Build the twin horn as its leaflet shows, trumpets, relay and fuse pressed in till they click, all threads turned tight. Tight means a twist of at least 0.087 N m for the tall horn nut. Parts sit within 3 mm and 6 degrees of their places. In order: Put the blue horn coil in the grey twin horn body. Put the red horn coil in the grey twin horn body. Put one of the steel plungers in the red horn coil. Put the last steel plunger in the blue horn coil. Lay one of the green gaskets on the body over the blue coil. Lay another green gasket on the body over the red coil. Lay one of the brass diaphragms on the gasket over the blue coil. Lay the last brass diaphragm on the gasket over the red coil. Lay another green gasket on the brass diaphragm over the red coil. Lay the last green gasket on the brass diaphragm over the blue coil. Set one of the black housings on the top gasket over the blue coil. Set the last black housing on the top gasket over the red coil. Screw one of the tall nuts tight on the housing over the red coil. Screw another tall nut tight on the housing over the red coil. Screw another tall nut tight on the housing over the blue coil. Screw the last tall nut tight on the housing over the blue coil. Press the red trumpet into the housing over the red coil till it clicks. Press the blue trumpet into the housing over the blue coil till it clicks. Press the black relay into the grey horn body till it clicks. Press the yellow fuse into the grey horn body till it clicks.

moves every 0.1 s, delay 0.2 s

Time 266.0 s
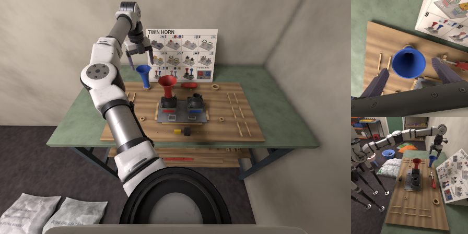C552 R459598414500600500587500549096e456555325 E500552

R500512499500500500464
R500508499
R500504500
hold
R500500500
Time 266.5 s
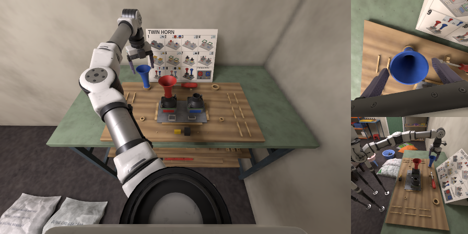C552 R459604414500600500587500549096e454558325 E500552

hold
hold
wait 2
R500486500
R503473499
R517467495
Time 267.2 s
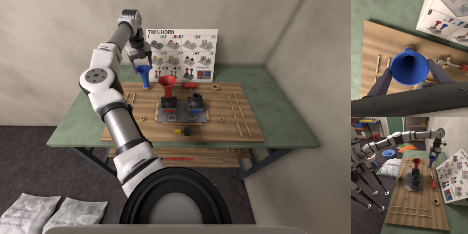C552 R459604414500600500587500549078e454558325 E500552

R533470491
R545477487
R550484485
R551488482500500500500
R552489480
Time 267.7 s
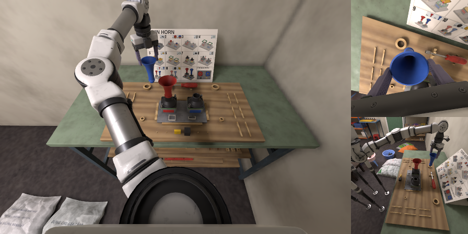C552 R474589410500600500587500549078e455549323 E500552

R550489477
R549489474499500500500
R546489471
R544489468
R541489464
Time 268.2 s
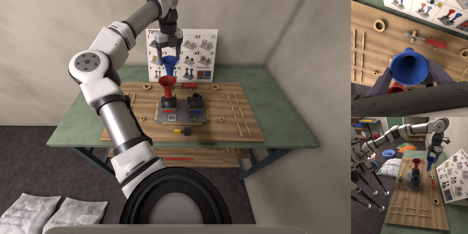C552 R498583399500600501587500549078e456546322 E500552

R538489460
R536490460
R533491462
R525495471
R516499481
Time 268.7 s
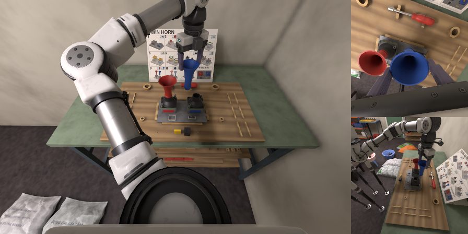C552 R520578380500600501587500549078e456541320 E500552

R508500491
R503500497
hold
hold
R501504501
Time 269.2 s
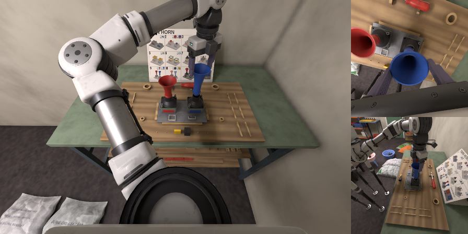C552 R528576371500600500587500549078e456539320 E500552

R503509502
R502513502
R501514501
R500513500
R500511500
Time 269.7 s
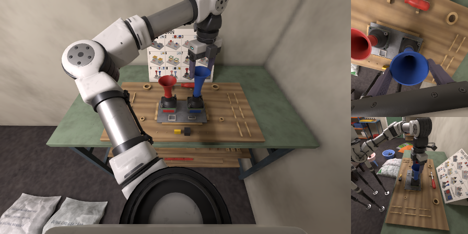C552 R529581371500600500587500549078e456541321 E500552

R500511500
R500514501
R500515501
R501513501
R501506501
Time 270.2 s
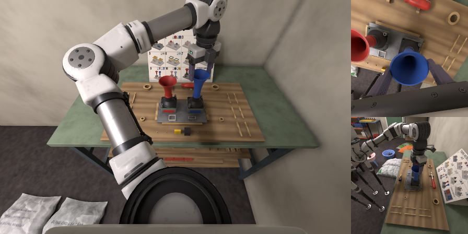C552 R529583372501600501587499549078e456542322 E500552

R501499500
R501497500
hold
hold
R500499500500500500500
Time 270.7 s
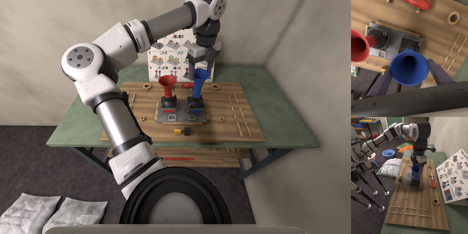C552 R529583371501600500587499549078e456542321 E500552

hold
hold
hold
R500500500
hold
hold
hold
R500500500500500500512
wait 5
R500497500
R500487500500500501500
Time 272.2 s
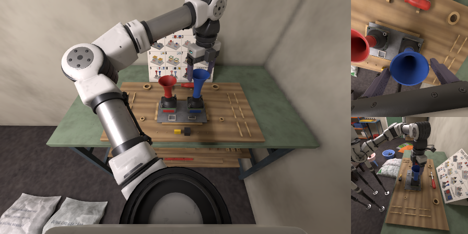C552 R528583371501600501587499549090e455542321 E500552

R500478496500497501500
R495475482501486502500
R489478466503474503460
R485488454503465504460e479481472
R484497448503460504460e477489473
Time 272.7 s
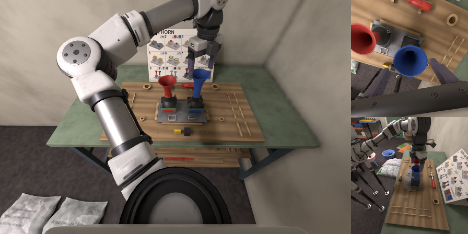C552 R527574366498600502580500561090e453534315 E500552

R483505447503458504500e479489472
R484512450502460505460e481497478
R487526458500467504500e485504486
R490541470499476503500e487507490
R493551483500486502500e488522503
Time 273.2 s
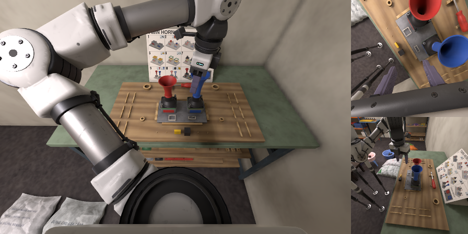C552 R520574342490599504527499596051e444530304 E500552

R497555492500493501500e490536514
R500557498
R500557500
R500554500
R500550500
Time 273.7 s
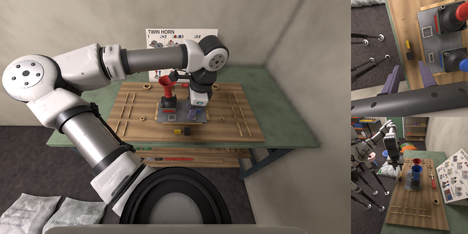C552 R517603333486599500502500600040e439544307 E500552

R500538501
R500525501
R500512500
hold
hold
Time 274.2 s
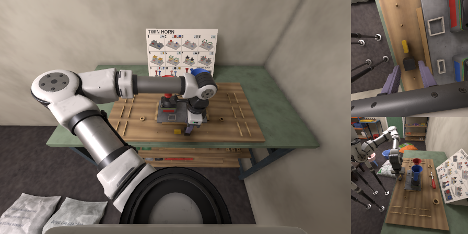C552 R517623333486599500502500600040e439552310 E500552

R500500500
R500506500
R500512500500501500500
R501514500
R501512499500501499475
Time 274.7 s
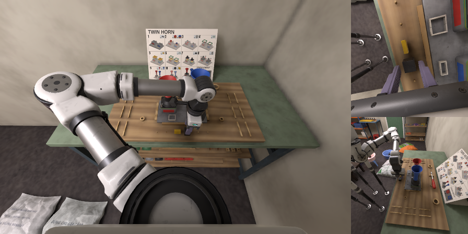C552 R517626333486599500502500600040e439552311 E500552

R500508499
R499504500500500500500
hold
hold
hold
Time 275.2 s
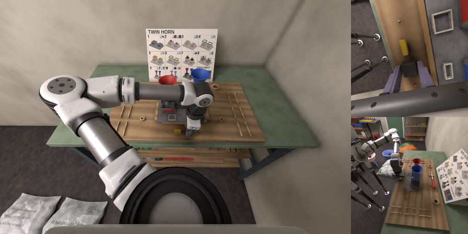C552 R517631333486599501504500600028e439555311 E500552

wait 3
R500492500
R500484501500502500500
R496475505500511500500
R491473509500521500500
R486482515500532500500
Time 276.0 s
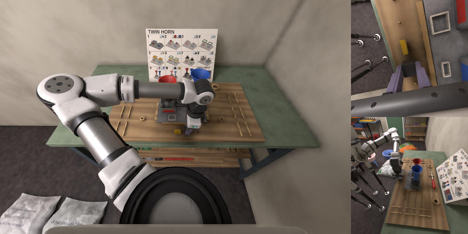C552 R517626333486599501507500600027e438552310 E500552

R484495519500540500500
R482503520500543501500
R482504520500543501500
R482504520500543500500
R483504520500543500500
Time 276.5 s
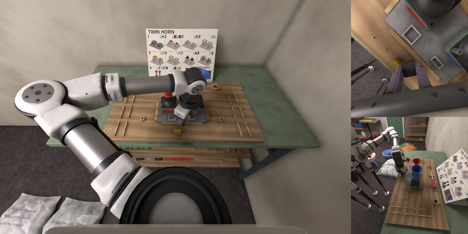C552 R508621342490599509567500575027e431555302 E500552

R483505519500541500500
R485505517500538500500
R488505513500529500500
R493505509501519501500
R497503504501509501500
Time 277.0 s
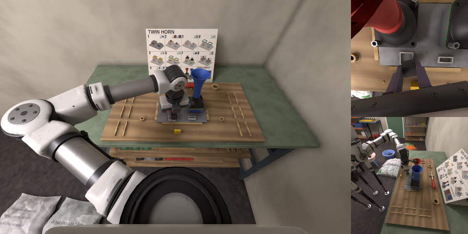C552 R500623351498599513599500516027e425561295 E500552

R499501501500503500500
R500500500
hold
hold
R501503499500501500500
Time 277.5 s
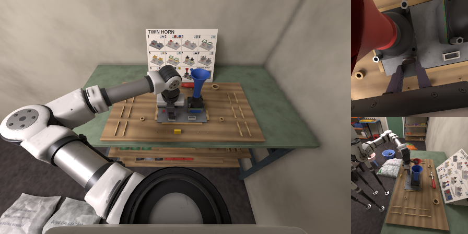C552 R498624354500599514600500498027e424562294 E500552

R502506498
R502507500
R501505502
R500503501
R500504501
R500506501
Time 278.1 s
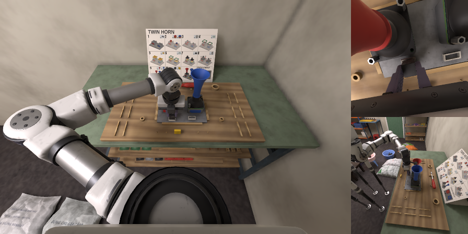C552 R499627354500599514600500497027e425564295 E500552

R500508501
R500511501
R500512501
hold
R500508501
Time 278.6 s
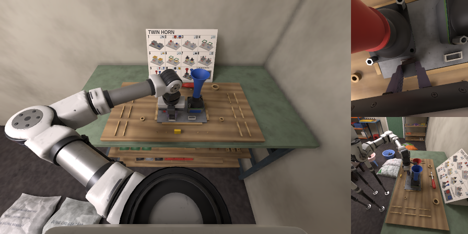C552 R499628354500599514600500497027e425564295 E500552

R500504501
R500500500
R500499500
hold
hold
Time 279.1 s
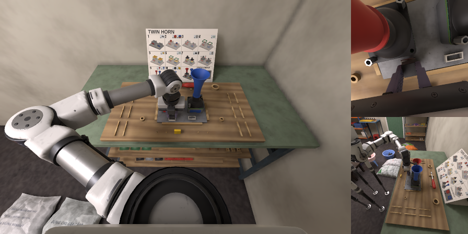C552 R499628353500599514600500497027e425564294 E500552

R500499500500500500510
R500499500500500500509
hold
hold
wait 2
R500493500
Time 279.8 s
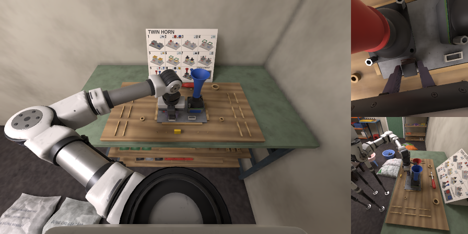C552 R499628353500599514600500497036e425564294 E500552

R500481500
R503477491
R508483475e497492492
R511495463500499500506e495499490
R512507460500498500500
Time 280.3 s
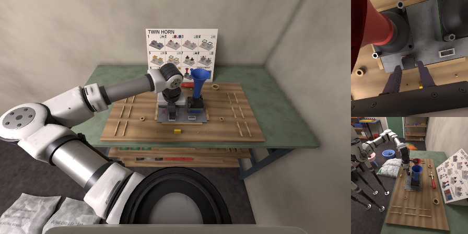C552 R500621351501599514600500497036e424561294 E500552

R511513465
R508514476
R504510487
R501504495
hold
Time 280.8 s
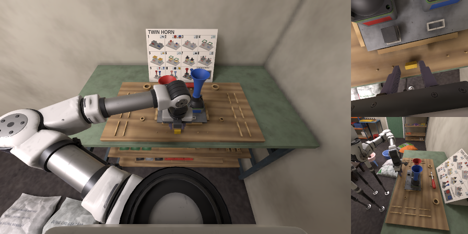C552 R505625333500599514600500499042e422562290 E500552

hold
hold
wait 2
R501506500
R501511500
R501513500
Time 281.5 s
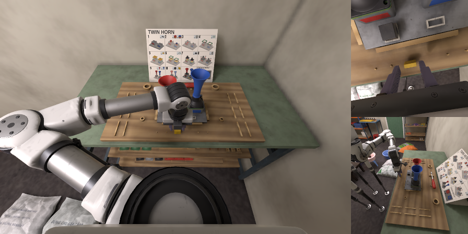C552 R505625333501599514600500499042e422562290 E500552

R500511500500501500473
R500508500
hold
hold
R500500501
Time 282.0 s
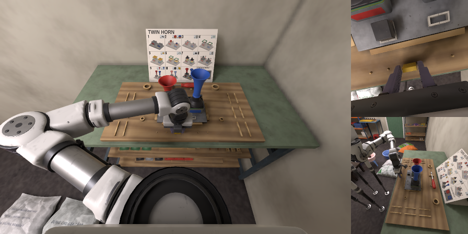C552 R506631333501599514600500498030e422564290 E500552

hold
hold
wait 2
R500492499
R502485502
R512481514
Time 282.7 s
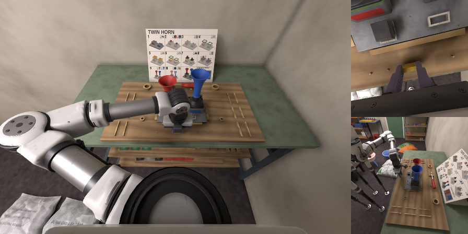C552 R506631333501599514600500498029e422564290 E500552

R524481528
R533489538
R535498540
R529503532
R519505521
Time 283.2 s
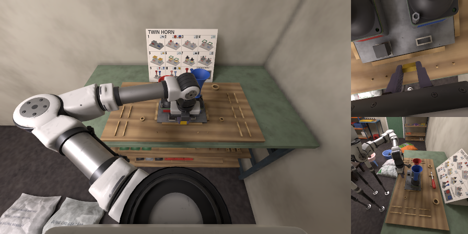C552 R515623343500599513600500498029e430560303 E500552

R509504511
hold
hold
hold
R501503497
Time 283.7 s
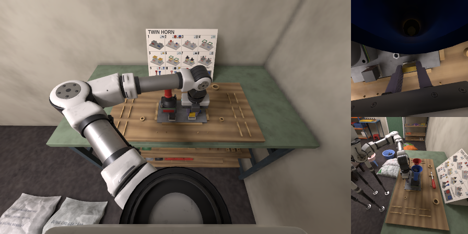C552 R523625354500599514600500498029e439561313 E500552

R501505496
R501506498
R501505501
R501503502
R500504501
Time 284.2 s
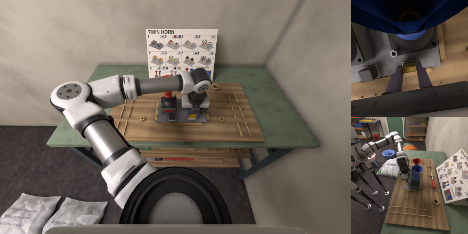C552 R524627353500599514600500498029e439561313 E500552

R500508500
R500511500
R500511500
R500508500
R500501500
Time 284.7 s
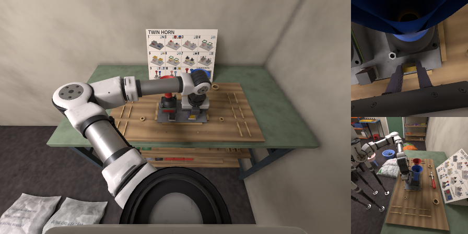C552 R524629353500599514600500498029e440563314 E500552

R500498499e500502500
R500497499
hold
hold
R500499500
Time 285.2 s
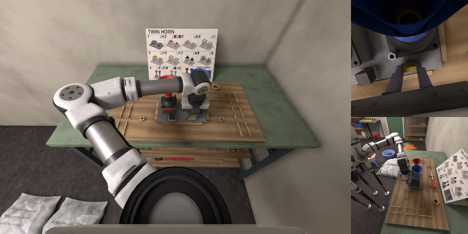C552 R524629353500599514600500498029e439563314 E500552

hold
hold
hold
R500500500
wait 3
R500500500500500500510
R500500500500500500509
hold
hold
R500497500
R500487499
R497475498
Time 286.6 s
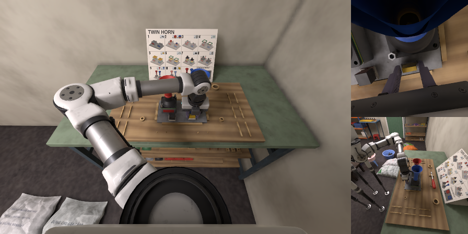C552 R524629353500599514600500498038e439563314 E500552

R486465494499500500500
R473462489498500500532
R463465485497500500500
R458469482496500501500
R456471482496500501500
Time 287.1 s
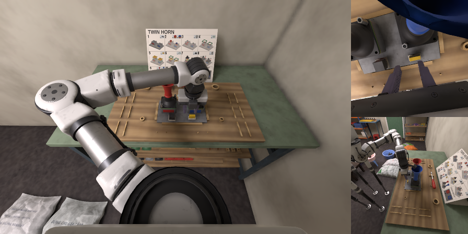C552 R516613350501599512600500498038e432555304 E500552

R455471482496500500500
R454471481495500500500
R454472481495500501500
R456473482496500501500e488488457
R460475484496500500500e493481458
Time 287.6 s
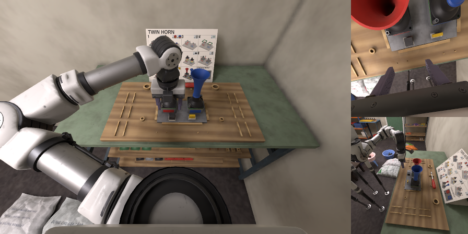C552 R492597340500600505600500498070e421552281 E500552

R469480487497500500500e496486468
R479487492498500501500
R490494497
R497499499499500500500
hold
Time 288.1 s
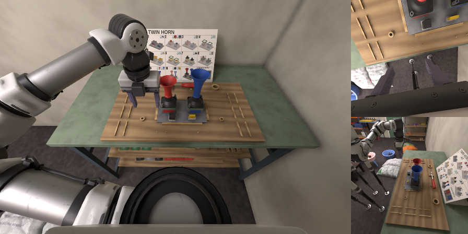C552 R476586334500600501600500498070e418547267 E500552

hold
hold
hold
hold
hold
